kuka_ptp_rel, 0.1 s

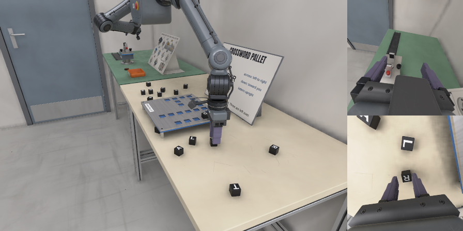R joints 82 107 -145 66 -29 23 79, 6 -785 877, 0 -1 -100, 30 95 -1, 38. L joints -66 -9 44 144 37 -49 36, -1 637 1109, 0 91 -42, 100 0 -1, 94. Torso joints 541. Base. Camera -383 -1396 1324, 31 84 -45, 94 -35 -2

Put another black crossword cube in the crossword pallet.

R: PTP_REL {A1 -6.87, A2 -3.22, A3 -0.37, A4 -0.34, A5 8.01, A6 1.27, A7 6.54}
L: PTP_REL {A1 -0.09, A2 -0.01, A3 0.01, A4 -0.10, A5 -0.10, A6 0.10, A7 0.16}
